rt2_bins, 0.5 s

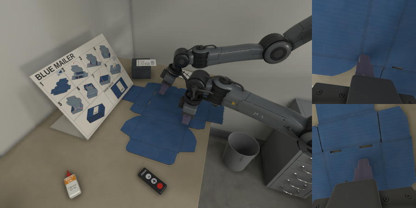R 701 -103 31, 37 8 -93, 2 -100 -8, 0. L 544 59 31, 10 -4 -99, 0 -100 4, 0. Base. Camera 499 599 582, 24 -71 -66, -94 -33 2

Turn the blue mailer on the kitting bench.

0 121 128 115 128 128 128 255 121 128 114 128 128 128 254 128 128 128
